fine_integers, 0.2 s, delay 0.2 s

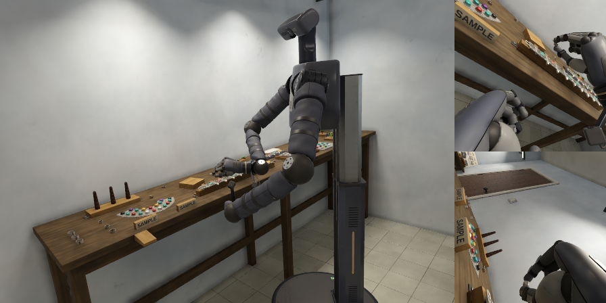R 492 -10 109, 85 -29 -44, 53 50 69, 0, tips 15 37 124, 16 57 126, 7 45 62, -10 43 56, -22 42 51. L 356 121 12, -53 -81 -24, -85 49 22, 28, tips 16 -17 107, 17 -77 108, 6 -44 74, -10 -40 66, -21 -39 60. Base. Camera 228 1330 521, 14 -97 -22, -99 -13 -9
49189,-1027,10927,11569,16824,3452,0,1492,3659,12415,1614,5703,12557,670,4504,6242,-1001,4329,5559,-2193,4181,5082,35618,12103,1227,10585,-15135,5424,2833,1612,-1678,10661,1657,-7670,10809,627,-4351,7399,-994,-4042,6603,-2122,-3889,5983,0,0,0

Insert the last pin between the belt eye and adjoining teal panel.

47774,-44,4414,10348,16650,3187,0,1676,4943,11998,1809,4465,12123,667,4505,6232,-1014,4356,5547,-2153,4181,5076,35629,12092,1230,10589,-15133,5419,2825,1605,-1652,10646,1657,-7683,10813,626,-4396,7427,-997,-4042,6601,-2093,-3892,5996,0,-3,-1
